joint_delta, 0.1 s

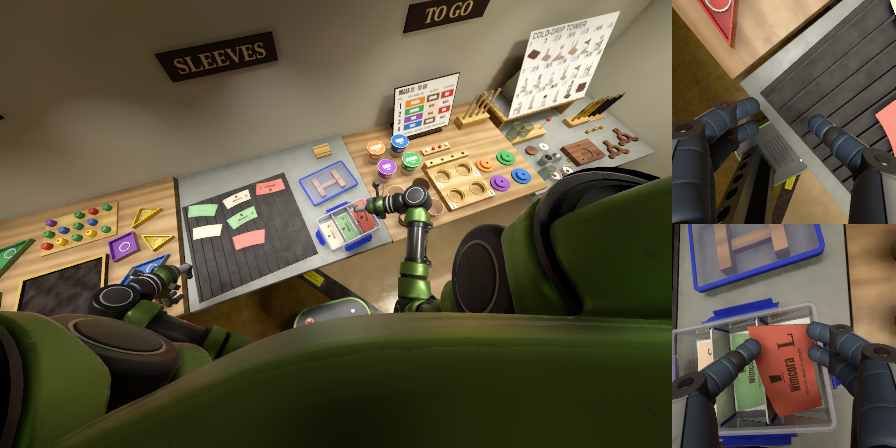R joints 21 -10 110 59 -96 57, 481 -216 101, 53 23 -81, 18 -97 -15, 41, tips 0 -30 145, 12 28 147, -12 29 146. L joints 54 -17 132 41 -101 100, 311 422 151, 11 16 -98, 82 -57 0, 44, tips 0 31 146, 12 -30 147, -12 -30 147. Torso joints 743. Base. Camera 90 -14 866, 40 -9 -91, -23 -97 0

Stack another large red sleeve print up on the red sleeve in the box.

R499498470496519471485t500503500i500498500m500497500 L500500500500500500501t500500500i500500500m500500500 B500500500
